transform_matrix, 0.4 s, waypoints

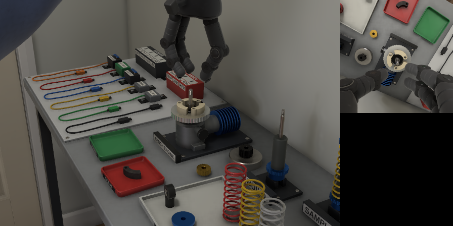R 581 287 174, 1 0 -100, -67 74 -1, 30, tips 0 -27 177, 15 25 178, -15 25 178. Camera 421 -615 529, 11 89 -45, 99 -12 -1
matrix: -0.743 -0.669 0.011 0.581 -0.669 0.743 0.002 0.287 -0.009 -0.006 -1.000 0.174; gripper: 0.030; thumb: 0.000 -0.027 0.177; index: 0.015 0.025 0.178; middle: -0.015 0.025 0.178

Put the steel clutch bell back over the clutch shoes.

matrix: -0.311 -0.950 0.005 0.591 -0.950 0.311 0.007 0.276 -0.008 -0.002 -1.000 0.174; gripper: 0.043; thumb: 0.000 -0.034 0.177; index: 0.015 0.032 0.178; middle: -0.015 0.032 0.178
